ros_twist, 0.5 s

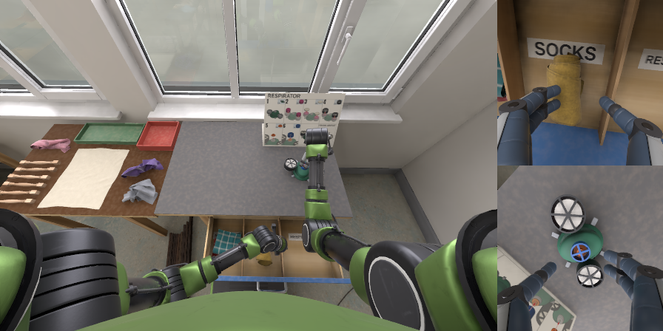R 604 -292 876, -1 0 -100, -85 53 1, 70, tips 0 -44 145, 12 43 147, -12 43 147. L 227 -109 672, 0 8 -100, -1 -100 -8, 56, tips 0 37 145, 12 -36 147, -12 -36 146. Base. Head 0 57. Camera 103 -1 1601, 54 0 -84, 0 -100 0

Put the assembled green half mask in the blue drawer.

right_twist: {linear: {x: 0.000, y: 0.000, z: 0.000}, angular: {x: 0.00, y: 0.00, z: 0.00}}
right_gripper: {position: 0.069}
right_thumb: {thumb_x: 0.000, thumb_y: 0.000, thumb_z: 0.000}
right_index: {index_x: 0.000, index_y: 0.000, index_z: 0.000}
right_middle: {middle_x: 0.000, middle_y: 0.000, middle_z: 0.000}
left_twist: {linear: {x: -0.001, y: 0.005, z: 0.053}, angular: {x: -0.05, y: 0.00, z: 0.00}}
left_gripper: {position: 0.056}
left_thumb: {thumb_x: 0.000, thumb_y: 0.000, thumb_z: 0.000}
left_index: {index_x: 0.000, index_y: 0.000, index_z: 0.000}
left_middle: {middle_x: 0.000, middle_y: 0.000, middle_z: 0.000}
cmd_vel: {linear: {x: 0.000, y: 0.000}, angular: {z: 0.000}}
head: {pan: 0.00, tilt: 0.00}
